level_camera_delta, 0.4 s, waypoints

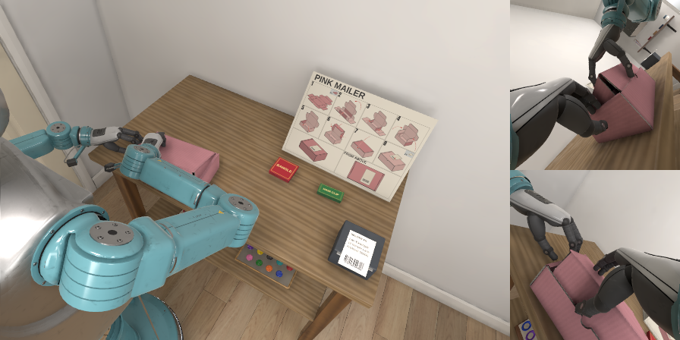R -249 739 656, 1 95 30, 4 -30 95, 74, tips 16 3 125, 21 93 125, 4 93 126. L -333 771 714, 72 69 10, -68 73 -10, 26, tips 15 -27 124, 21 -68 126, 4 -67 125. Base. Camera 841, 6 76 64, 100 -8 0

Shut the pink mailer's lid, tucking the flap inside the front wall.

R488511465484499500503t499496500i500501501m501500500 L501504499500500501498t500500501i499505499m500499500 B500500500
